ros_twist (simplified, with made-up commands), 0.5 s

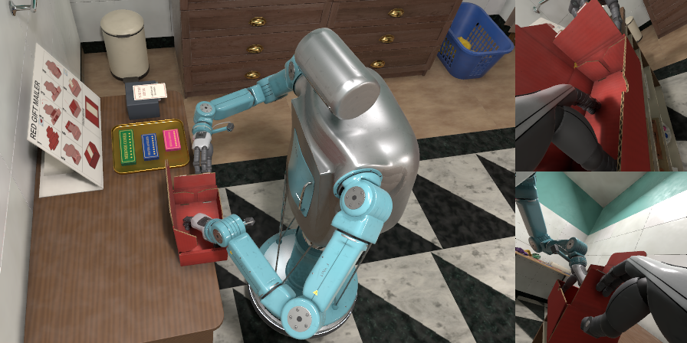R 401 -107 94, 3 79 -61, 36 56 74, 47, tips 15 16 124, 21 78 125, 4 78 125. L 436 69 15, 2 -2 -100, -56 83 -3, 96, tips 15 10 123, 22 -106 124, 4 -106 126. Base. Camera 534 763 1234, -20 -59 -78, -97 22 8

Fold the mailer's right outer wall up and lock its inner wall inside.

right_twist: {linear: {x: 0.037, y: 0.023, z: 0.024}, angular: {x: -0.36, y: -0.40, z: 0.40}}
right_gripper: {position: 0.048}
right_thumb: {thumb_x: 0.000, thumb_y: 0.000, thumb_z: 0.000}
right_index: {index_x: 0.002, index_y: -0.001, index_z: 0.002}
right_middle: {middle_x: 0.000, middle_y: 0.000, middle_z: 0.000}
left_twist: {linear: {x: 0.000, y: 0.000, z: 0.000}, angular: {x: 0.00, y: 0.00, z: 0.00}}
left_gripper: {position: 0.096}
left_thumb: {thumb_x: 0.001, thumb_y: 0.002, thumb_z: -0.002}
left_index: {index_x: 0.000, index_y: 0.000, index_z: 0.000}
left_middle: {middle_x: 0.000, middle_y: 0.000, middle_z: 0.000}
cmd_vel: {linear: {x: 0.000, y: 0.000}, angular: {z: 0.000}}
